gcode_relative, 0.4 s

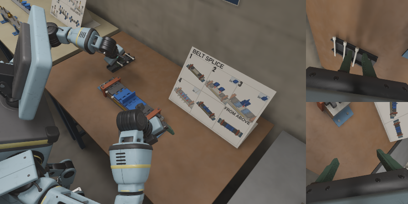R 533 -294 1040, 49 -4 -87, 86 -16 49, 100. L 623 311 944, 34 33 -88, -88 -21 -42, 26. Base. Camera 292 -673 1789, 32 56 -76, 87 -49 0

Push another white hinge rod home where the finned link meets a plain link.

T2 G91 G1 X1.5 Y1.2 Z-1.8 A0.1 B0.1 C0.8 S25.5
